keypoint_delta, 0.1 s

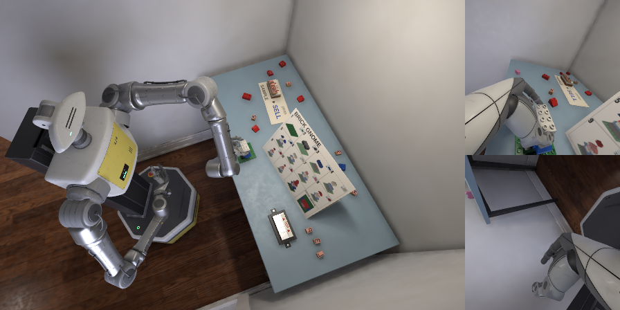R -487 1240 488, -48 -34 81, 25 83 50, 26, tips 14 21 134, 16 81 135, 7 47 80, -11 44 71. L 2 1098 536, 75 60 28, 36 -2 -93, 38, tips 13 -14 134, 16 -88 135, 7 -49 67, -11 -46 60. Base. Camera 1959, -5 91 41, 100 5 0

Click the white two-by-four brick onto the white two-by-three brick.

R500500500500504502498496498t500500500i500500500m500500500r500500500 L500503501495500514505499486t502475496i503525496m500500500r500501501 B500500500
